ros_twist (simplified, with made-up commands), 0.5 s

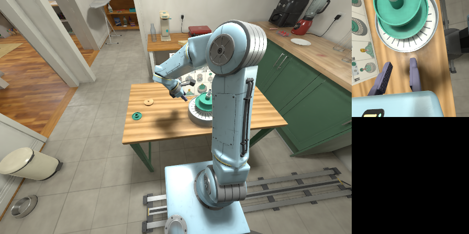R 485 63 1027, -1 -57 -82, -100 0 1, 40. Base. Camera 14 175 1491, 60 -7 -80, -12 -99 0

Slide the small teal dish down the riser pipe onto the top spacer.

twist: {linear: {x: 0.018, y: 0.271, z: -0.080}, angular: {x: -0.01, y: -0.02, z: 0.00}}
gripper: {position: 0.040}
cmd_vel: {linear: {x: 0.000, y: 0.000}, angular: {z: 0.000}}
